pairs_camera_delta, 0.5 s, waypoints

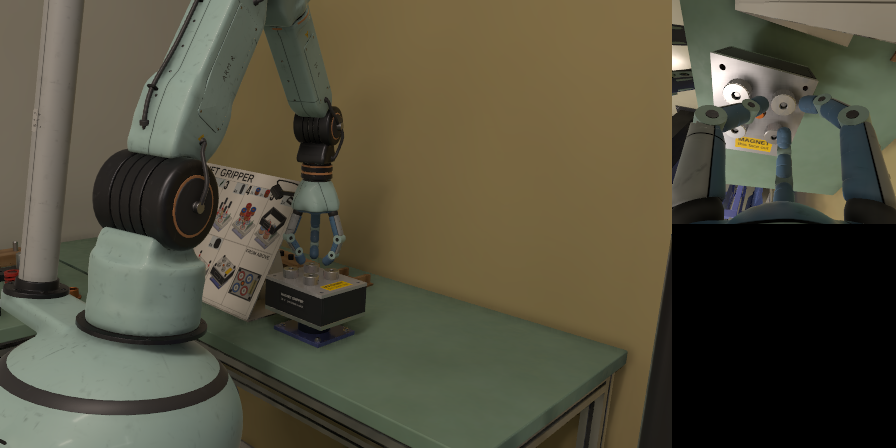R -42 61 1260, -4 97 22, 86 -8 51, 38, tips 0 -27 147, 24 13 146, -23 14 147. Base. Camera 472, 5 -98 -22

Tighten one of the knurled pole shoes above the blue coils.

position x=+19 y=-4 z=-20 rotation rx=+0.1 ry=+6.0 rz=+1.3 grip=-6 thumb thumb_x=+0 thumb_y=+4 thumb_z=-1 index index_x=-5 index_y=-2 index_z=-1 middle middle_x=+5 middle_y=-3 middle_z=-2 | base forward=+0 left=-1 turn_left=+0.0
